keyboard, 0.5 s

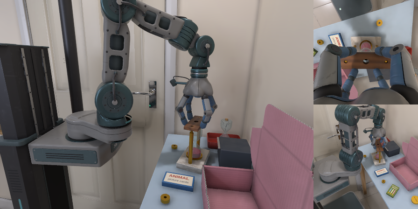R 148 231 646, 0 100 0, 95 0 31, 71, tips 0 -46 157, 46 0 157, 0 45 157, -45 0 157. Base. Camera 406, 0 26 97, 100 0 0

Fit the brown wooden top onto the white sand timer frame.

> f5 x15
